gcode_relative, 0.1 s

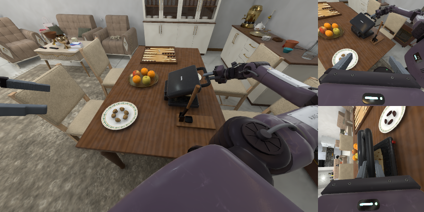R 408 -709 198, 85 7 -52, -44 -44 -78, 22. L 456 54 421, -11 -83 -55, -99 4 13, 110. Camera 115 -53 607, 52 -42 -74, -63 -78 0

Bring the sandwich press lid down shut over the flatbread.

T1 G91 G1 X-5.1 Y-4.4 Z-19.4 A0.4 B-0.1 C0.3 S18.0
